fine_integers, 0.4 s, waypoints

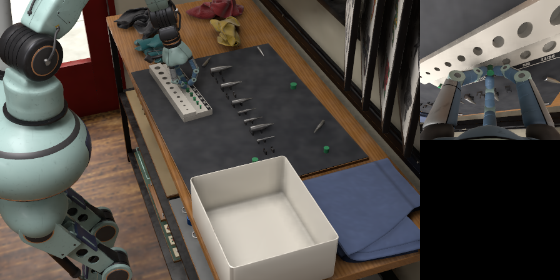R 430 201 51, 21 -7 -98, 77 63 12, 11, tips 0 -14 146, 13 8 146, -10 5 145. Base. Camera -45 -1430 1151, 25 74 -62, 94 -34 -3
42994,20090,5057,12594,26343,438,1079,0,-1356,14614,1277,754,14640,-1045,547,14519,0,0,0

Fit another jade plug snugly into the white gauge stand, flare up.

43030,20065,4980,12587,26339,441,1671,0,-1754,14610,1581,990,14657,-1345,747,14519,3,-26,0
